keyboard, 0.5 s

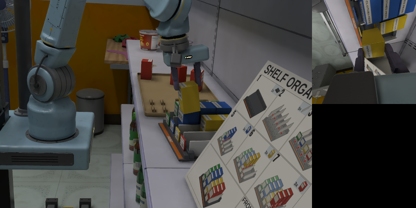R 71 250 923, 18 98 4, 96 -19 19, 43. Base. Camera 413, 2 31 95, 100 -6 0

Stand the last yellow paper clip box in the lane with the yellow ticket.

> d8 f45 w2 x1
